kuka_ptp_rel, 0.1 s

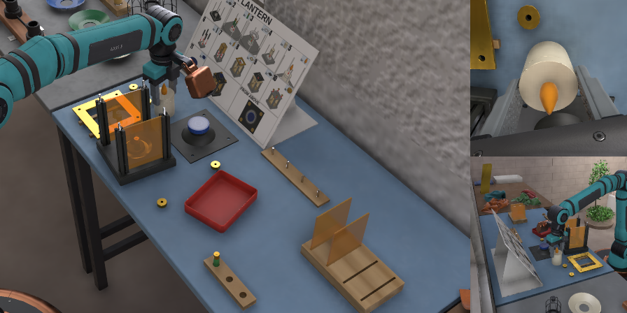R joints 8 12 93 0 75 91, 770 -94 883, 0 0 -100, 99 -15 0, 55. Base. Camera -427 -956 2105, 63 33 -70, 50 -86 4

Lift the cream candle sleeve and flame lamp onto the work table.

GRIP(70.2)
